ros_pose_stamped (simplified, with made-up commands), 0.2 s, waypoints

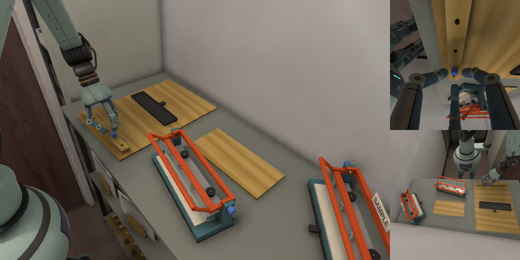R 323 196 67, 5 -45 -89, 91 -35 23, 32, tips 0 -24 147, 21 12 146, -21 12 147. Base. Camera 97 -504 614, 50 59 -63, 77 -63 3
pose: {position: {x: 0.3234, y: 0.1958, z: 0.0666}, orientation: {x: 0.815, y: 0.530, z: -0.103, w: 0.209}}
gripper: {position: 0.0321}
thumb: {thumb_x: 0.0000, thumb_y: -0.0242, thumb_z: 0.1470}
index: {index_x: 0.0212, index_y: 0.0117, index_z: 0.1465}
middle: {middle_x: -0.0207, middle_y: 0.0116, middle_z: 0.1465}
base: {forward: 0.0000, left: 0.0000, turn_left: 0.000}

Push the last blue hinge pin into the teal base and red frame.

pose: {position: {x: 0.3234, y: 0.1930, z: 0.0606}, orientation: {x: 0.815, y: 0.530, z: -0.103, w: 0.209}}
gripper: {position: 0.0324}
thumb: {thumb_x: 0.0000, thumb_y: -0.0235, thumb_z: 0.1465}
index: {index_x: 0.0214, index_y: 0.0117, index_z: 0.1464}
middle: {middle_x: -0.0208, middle_y: 0.0120, middle_z: 0.1460}
base: {forward: 0.0000, left: 0.0002, turn_left: 0.000}
